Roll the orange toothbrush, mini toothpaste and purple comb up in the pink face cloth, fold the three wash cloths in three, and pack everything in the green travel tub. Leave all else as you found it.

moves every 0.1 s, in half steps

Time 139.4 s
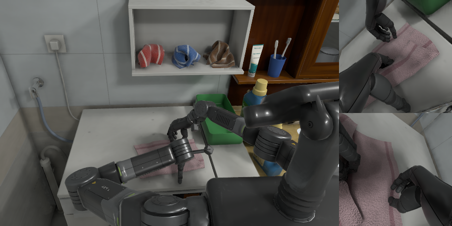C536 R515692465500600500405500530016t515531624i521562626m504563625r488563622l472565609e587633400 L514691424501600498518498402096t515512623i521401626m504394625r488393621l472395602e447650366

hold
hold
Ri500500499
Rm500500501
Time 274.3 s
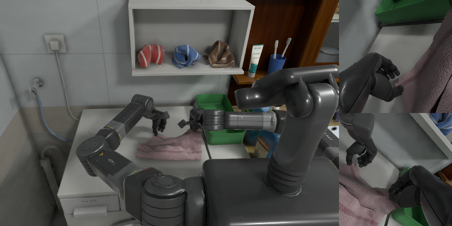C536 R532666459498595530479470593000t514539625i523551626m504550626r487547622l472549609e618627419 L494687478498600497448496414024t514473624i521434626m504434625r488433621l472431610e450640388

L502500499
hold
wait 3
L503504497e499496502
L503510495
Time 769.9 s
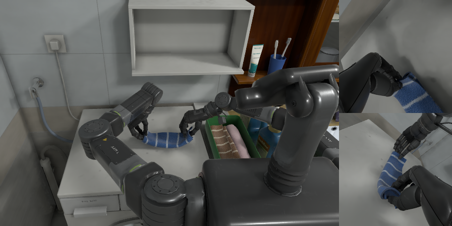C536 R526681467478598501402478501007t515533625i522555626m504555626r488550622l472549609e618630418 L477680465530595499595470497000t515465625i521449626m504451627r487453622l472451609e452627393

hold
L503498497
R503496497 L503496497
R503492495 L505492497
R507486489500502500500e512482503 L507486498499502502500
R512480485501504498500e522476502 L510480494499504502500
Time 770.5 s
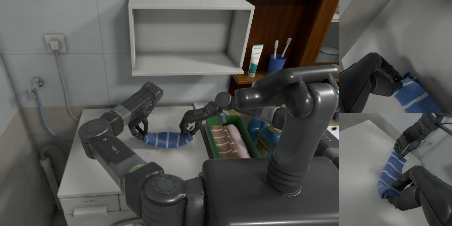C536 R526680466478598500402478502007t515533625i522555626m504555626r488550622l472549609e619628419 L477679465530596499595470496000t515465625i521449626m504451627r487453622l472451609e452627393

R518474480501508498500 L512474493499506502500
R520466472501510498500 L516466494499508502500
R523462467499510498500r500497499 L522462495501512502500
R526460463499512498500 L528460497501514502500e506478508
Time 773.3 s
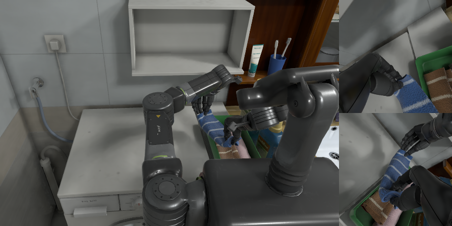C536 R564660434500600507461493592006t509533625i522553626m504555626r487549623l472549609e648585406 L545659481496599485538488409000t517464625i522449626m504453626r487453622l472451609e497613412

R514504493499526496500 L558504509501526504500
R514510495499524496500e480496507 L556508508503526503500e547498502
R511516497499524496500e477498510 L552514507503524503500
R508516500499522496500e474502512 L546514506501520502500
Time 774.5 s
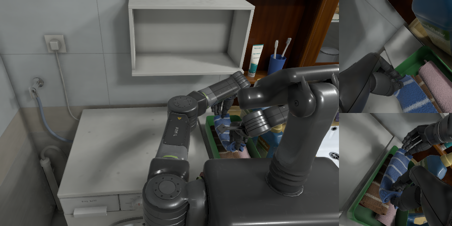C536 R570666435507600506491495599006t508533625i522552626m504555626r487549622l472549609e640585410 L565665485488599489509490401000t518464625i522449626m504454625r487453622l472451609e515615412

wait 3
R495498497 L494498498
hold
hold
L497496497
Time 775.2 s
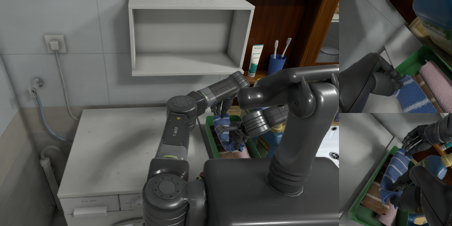C536 R569666434507600506491495599006t508533625i522552626m504555626r487549622l472549609e640585410 L565665485488599489509490401000t518464625i522449626m504454625r487453622l472451609e514615412

hold
hold
hold
R499508498 L499506498
R499516498 L501516498
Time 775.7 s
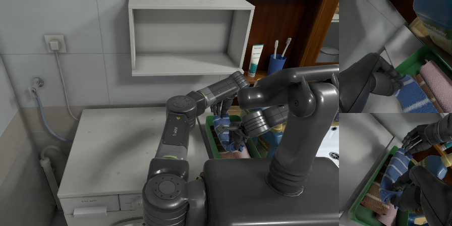C536 R569666434507600506491495599006t508533625i522552626m504555626r487549622l472549609e640586410 L564665485488599489509490401000t518464625i522449626m504454625r487453622l472451609e514616412

R499526496 L501526498499500498500
R497530495 L500528500497500497500
R498534493502500499500e489520512 L498532499
R497534495e487518511 L499532498499500498500
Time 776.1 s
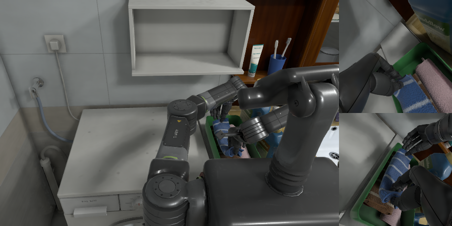C536 R569673434508600506491495599006t508533625i522552626m504556626r487549622l472549609e638590412 L565672485489599487509488401000t518464625i522449626m504454625r487453622l472451609e515619412

R498536493502502499500e482522512 L497532497497500497500
R497534495503502497500e484520512 L497532497497500497500
R497528495505500497500 L499528498
R497520495 L498520499499500498500
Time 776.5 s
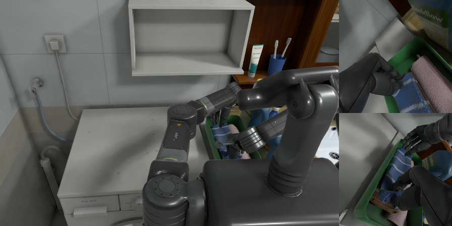C536 R569680434509599509491492599006t508533625i522552626m504556626r487549622l472549609e634594414 L565679485491598485509486401000t518464625i522449626m504454625r487453622l472451609e515624411

R499510496
L499502498
hold
hold
hold
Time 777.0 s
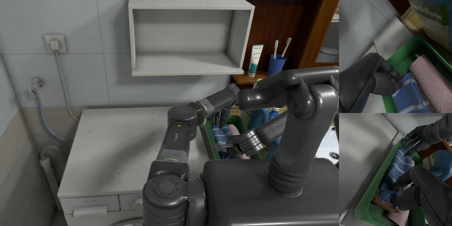C536 R569681433509599509491492599006t508533625i522552626m504556626r487549622l472549609e634595415 L565680485492598485509485401000t518464625i522449626m504454625r487453622l472451609e515624411

hold
Rt508520494i499493497m500494497r500500499l500503500 Lt499481493i499508496m500502498r500498500l500498500
R499498498498500499500t507507498i499504500m500504499r499511501l498511501 L498496499502500501500t498494497i499497500m499491500r499489501l498491501
R499498496496500501500t507492499i499518501m500511499r500520500l499523501 L498496499506500502500t497508499i499485500m500484501r499477502l499480501
R499496496494500500500t506486500i499519500m500516500r501522500l500523500 L498496499508500500500t497515499i499482499m500481500r500482500l500478500
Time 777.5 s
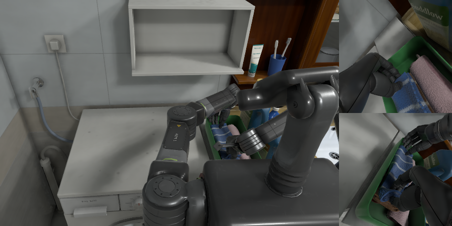C536 R569681433509599507491494599016t514531624i521562626m504563625r486562623l470564611e634595415 L565680485491599487509488401009t516466624i521441626m504443626r487438623l471438610e515624411

Rt504483500i499519499m500515499r501517499 L498496499506500500500t498517500i500483499m500487499r501491499l501485499
R499496498496502499500t501490500i500514498m500514499r501509499l501508499 L498496499506500500500t499511500i500491499m500489499r501494498l501493499
R499496498494502498500t500497500i500510498m500509499l501504499 L501496498506500500500t500503500i500498500m500493500l501497499
R499494498494500498500m499506500 L499496498506500502500
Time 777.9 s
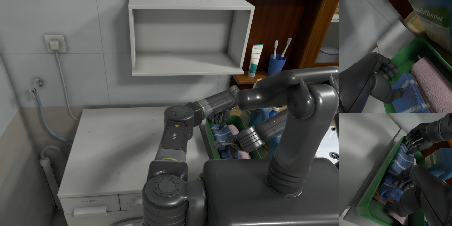C536 R569681432510599503491498600045t516519624i521578624m504578625r488575622l472576609e635595414 L565680486491599491509492401035t515479624i521428625m504429625r488429621l473427609e512624412

R499494498494500500500m499503500 L499496498506500502500l500499500
R499496496496500501500i500501500m499501500 L498494499506500500500
R499496496496500499500i500497501m500499500 L498496499506500500500
Ri500495502m500498501
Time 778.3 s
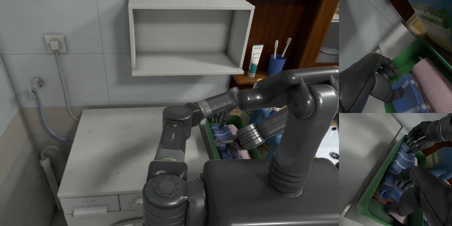C536 R569680432510600500491501600045t515519625i521579624m503579625r488575622l472577609e636594414 L565680486490599496509496400035t515478624i521429625m504428625r488428621l472426609e511624412

Rm500497501 L499498498502500501500
Rm500496501
Ri500498500
hold
Ri500498500
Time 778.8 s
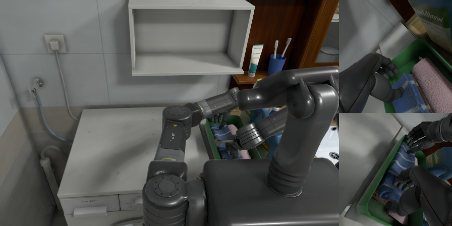C536 R569680432510599500491501600041t515519625i521574626m504575626r488575622l472577609e636594414 L565680486490599496509497400035t515478624i521429625m504428625r488428621l472426609e511625412

hold
L499496498
R499494496i501499500 L498490499502500501500
R500488494498500501500i501500499 L498482499e502486501
R500480492 L496474499504500499500
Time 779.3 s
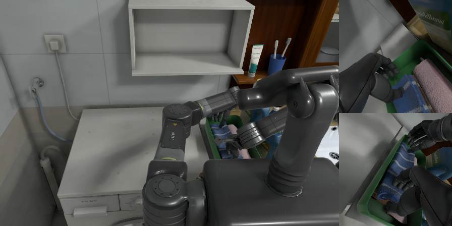C536 R569679431509600499491502600040t515519625i522573625m504575626r488575622l472577609e636593414 L565677486490599497509498400034t515478624i521429625m504428625r488428621l472426609e511623412

R499474489495500503500i500501500 L494468498506500500500
R499474487 L485468494504498499500
R502472486497498503500 L476468490501496498500
R504474485497498503500e516480488 L472472487499496496500
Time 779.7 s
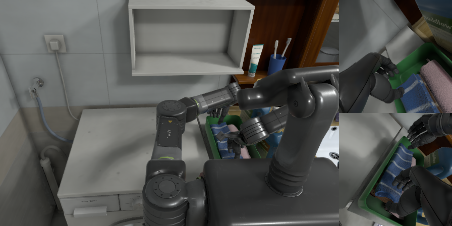C536 R570674429507600496490505599040t515519625i521574626m504575626r488575622l472577609e639591412 L561671485491600499511500401034t515478624i521429625m504428625r488428621l472426609e506620412

R504474485497496503500 L471472484501496496500
R505476483498496501500 L472472482501496496500
R505476483498496501500 L472474482501496498500
R505476483497498503500 L471474484499496498500
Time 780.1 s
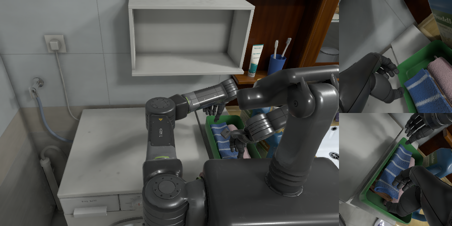C536 R571669426506600494488506599040t515519625i521574626m504575626r488575622l472577609e643587409 L556666482493600500513501401034t515478624i521429625m504428625r488428621l472426609e497618412

R506476483497498503500 L471474484499496498500
R506482485 L478480488501496498500
R503486490499498502500 L486486490501496498500
L491492494
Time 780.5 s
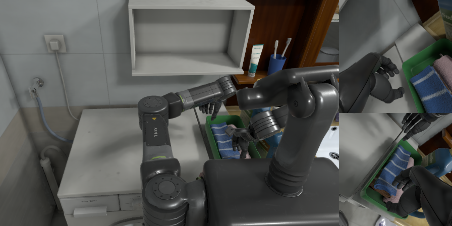C536 R572666423504600493486507599040t515519625i521574626m504575626r488575622l472577609e646585407 L552663480495600500516500401034t515478624i521429625m504428625r488428621l472426609e492616412

hold
hold
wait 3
L501498498
hold
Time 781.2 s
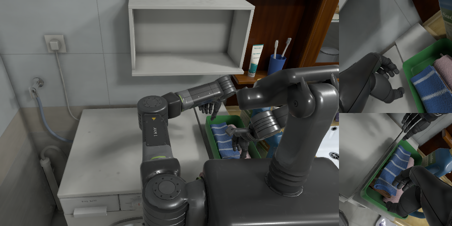C536 R572666423504600493486507599040t515519625i521574626m504575626r488575622l472577609e646585407 L552663480495600499516500401034t515478624i521429625m504428625r488428621l472426609e492616412

L501498498
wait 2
Rt500503500i500497500m500496500r500497500l500496500 L494494492t500503500i500496500m500497500r500496500l500497500
R496500499t500506500i500494500m500494500r500491500l500494500 L487492486t500509500i500491500m500491500r500491500l500491500e482490497
R491502502498500499500r500495500l500494500 L474486479499500498500t500514500i500486500m500486500r500487500l500486500
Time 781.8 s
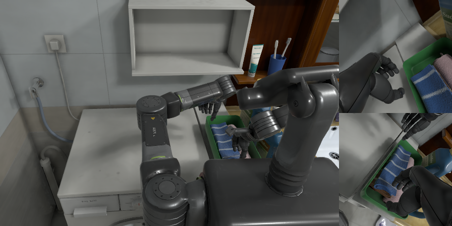C536 R572666424504600493486507599035t515521625i521572626m504572626r488572622l472574609e646585407 L551662479495600499516500401040t515481624i521425626m504425625r488425621l472423609e490615411

R489504503498498501500t500505500i500494500m500494500r500495500l500494500 L464484472497500495500t500517500i500483500m500483500r500485500l500484499
R486506505498498501500t500505500i500495500m500495500r500496500l500495500 L454480463498500493500t500518500i500482500m500482500r500483500l500485497
R486508505t500501500i500499500m500499500 L449478458t500517500i500485500m500482500r500482500l500487495
R487510503498500501500t500506499i499496499m500498499 L447478457497500495500t501516499i500485499m500484500r500485500l500489495
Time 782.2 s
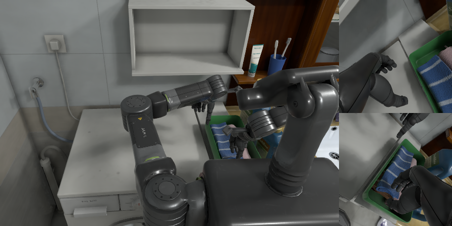C536 R569668425503600491485509598024t516527625i521566626m504566626r488566622l472567609e644587408 L543659472499600498516499401083t515502624i521404626m504404625r488404622l472404606e478614408

R489510503t499502500i500499500 L446480455
R491510504498498501500t500505499i500496499m500497499 L445486457497500497500t500505499r500494500l500495497
R493512504498498501500t500509498i500495499m501497499 L445490457496500499500e443492473
R493512502t500499500i500501500m501500500 L445494457i500499500
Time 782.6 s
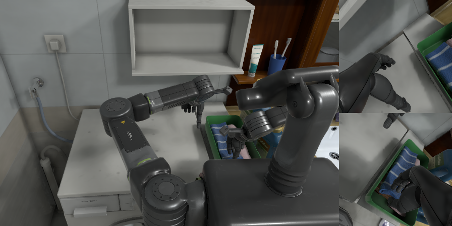C536 R567670426502599489484511598016t515532624i521562625m504564625r488565622l472567609e643589410 L531656463501600496516496401096t515512623i521395624m504394625r487394622l473397603e464614403

R493512502499500502500t500497501i500502501m500501501 L445492457496500499500l499498499
R496512501i500503501e493504504 L445492457
R496514501 L443494456496500501500
R496512501500500500500 L445494457
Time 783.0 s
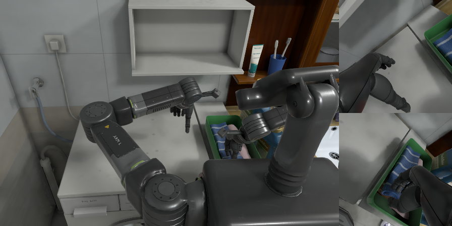C536 R566673426501599489484511598020t515529625i521564626m504565626r488565622l472567609e642590411 L519655454501600494516494401096t515512623i521394624m504394625r487393622l472396602e453613395

R498514499 L445494459
R500516500 L445492459496500499500
R500516500 L445494457
R501516498 L445494457496500499500
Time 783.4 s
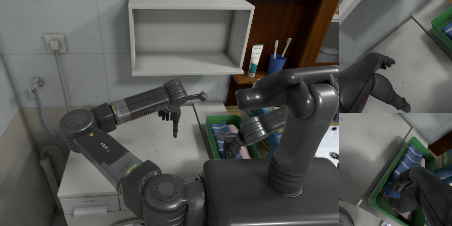C536 R565677427502599489484512598020t515529625i521564626m504565626r488565622l472567609e640593412 L507654445502600493516493402096t515512623i521394624m504394625r487393622l472395602e442614385

R501516498 L447492457e454496445
R501514498 L452492463498500501500e460494448
R501512498 L459494467498500501500e472496458
R502508499 L471496476e479498468
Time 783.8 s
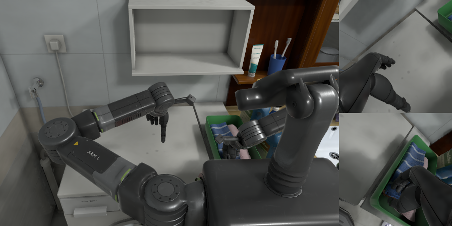C536 R565680427502599489484511598020t515529625i521564625m504565626r488564622l472567609e640595413 L497653437502600491516491402096t515512623i521394624m504394625r487393622l472395602e434613374

R502506499 L483496485
hold
L501496498
hold
Rr499501500
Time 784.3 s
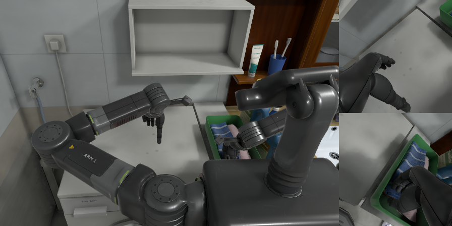C536 R565681427502599489484511598020t515529625i521564625m504564625r487564621l472567609e640596413 L494653435502600491516491402096t515512623i521394624m504394625r487393622l472395602e432613371

hold
Rm501500500
L504498499
Ri500501500r500501500
Rr500502500 L504498499
hold
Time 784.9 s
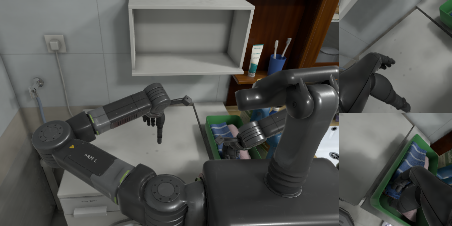C536 R565681427502599489484511598020t515529625i521564625m505564625r487565621l472567609e639596413 L495653435502600491516491402096t515512623i521394624m504394625r487393622l472395602e432613372

hold
Rm499500500r500501501
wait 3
R502488499i500501500m500501500r501501500l500501500
R504476499t500497500i500504500m500504500r501503500l500503500
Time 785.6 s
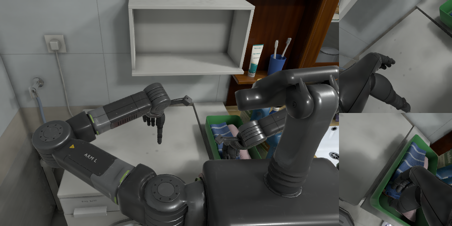C536 R565680427502599489484511598020t515529625i521565625m504564625r488566622l472567609e640595413 L495653435502600491516491402096t515512623i521394624m504394625r487393622l472395602e433613372

R507464498498500499500r501504500
R510456492i500502500r500502500e514468485
R519460484e521470483 L503496497
R529474475498500499500r499499500e532480481
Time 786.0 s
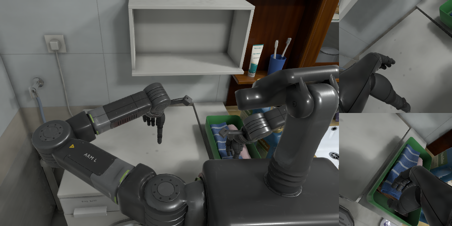C536 R568672425502599488484512598026t515526625i521568625m504568625r488569622l472570609e643590410 L495652435502600491516491402096t515512623i521394624m504394625r487393622l472395602e433613372

R540486467m500499500e540488479
R543494463498500499500
R538506466498500499500
R529518475
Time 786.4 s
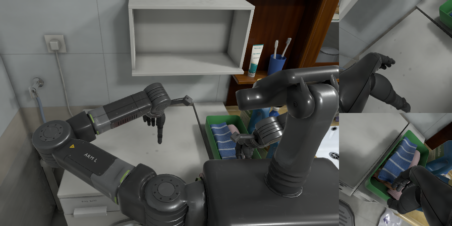C536 R576672418502599486484514598026t515526625i521567625m504567625r487568622l472570609e651589406 L495652435502600491516491402096t515512623i521394624m504394625r487393622l472395602e433613372

R519534484
R508544494
R502540499
R500528500
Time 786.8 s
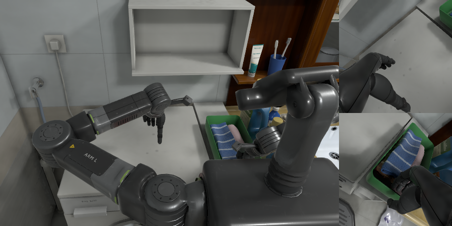C536 R577680417503599486484514598026t515526625i521567625m504567625r487568622l472570609e652595408 L495653435502600491516491402096t515512623i521394624m504394625r487393622l472395602e433613372

R501514498
hold
hold
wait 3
R504498499
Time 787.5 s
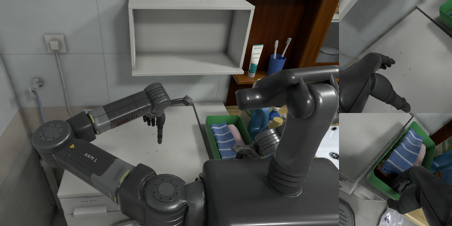C536 R577682417503599486484514598026t515526625i521567625m504567625r487568622l472570609e651596409 L495653435502600491516491402096t515512623i521394624m504394625r487393622l472395602e433613372

hold
hold
hold
Rt500506500i500495500m500495500r500494500l500495500
hold
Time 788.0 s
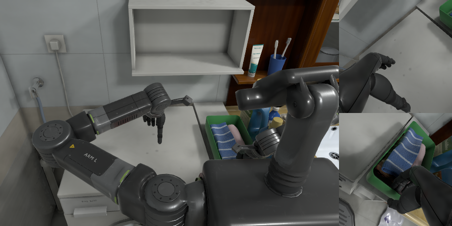C536 R577682417503599486484514598022t515528625i521565625m504565625r487565622l472567609e652596408 L495653435502600491516491402096t515512623i521394624m504394625r487393622l472395602e433613372

Rt500506500i500495500m500495500r500494500l500495500
Rt500506500i500495500m500495500r500494500l500495500
Rt500505500i500495500m500495500r500494500l500495500
Rt500505500i500495500m500495500r500494500l500495500
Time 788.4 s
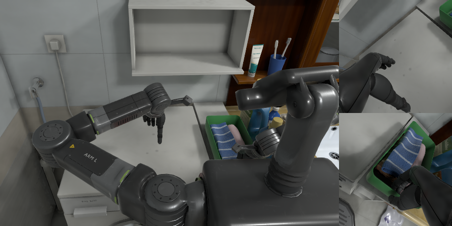C536 R577682417503599486484514598008t515535625i521559625m504559625r487558622l472561609e652596408 L495653435502600491516491402096t515512623i521394624m504394625r487393622l472395602e433613372

Rt500506500i500495500m500495500r500494500l501495500
Rt500506500i500495500m500495500r500494500l501495500
Rt500506500i500495500m500494500r500494500l500495500
Ri500499500m500494500r500494499l500496500
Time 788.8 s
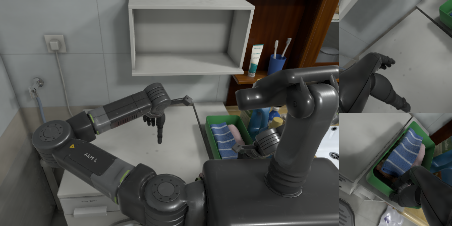C536 R577682417503599486484514598001t515539625i521555626m504554626r487552622l473556609e652596408 L495653435502600491516491402096t515512623i521394624m504394625r487393622l472395602e433613372

Rt500508498i500496499m500498499r501497499l500494500
Rt501515495i499493497m501496497r501496498l500494500
Rt501520493i499490497m501495497
hold
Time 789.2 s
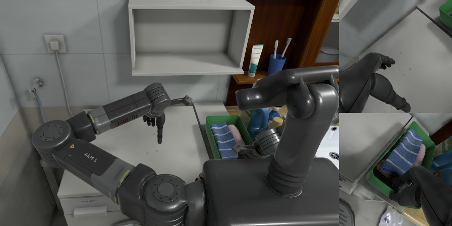C536 R577682417503599486484514598000t515540625i521554626m504553626r487551622l472549609e652596408 L495653435502600491516491402096t515512623i521394624m504394625r487393622l472395602e433613372

hold
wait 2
R501500502
R500500506e496494501
R501498513
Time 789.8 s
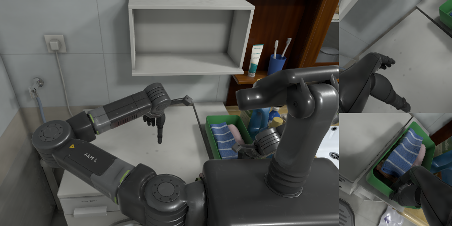C536 R577682418502599486484514598000t515540626i521553626m504553626r487551622l472549609e651596408 L495652435501600491516491402096t515512623i521394624m504394625r487393622l472395602e433613372

R501498521500500500500
R502500525
R502498525500498500500
R500498525
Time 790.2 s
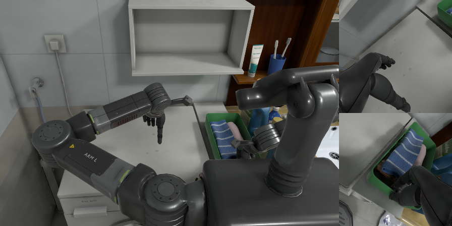C536 R577682423503599486483515598000t515540626i521554626m504553626r487551622l472549609e652596408 L495653435502600491516491402096t515512623i521394624m504394625r487393622l472395602e433613372

R500500525
R500500525
R502498525500498500500
R501498527
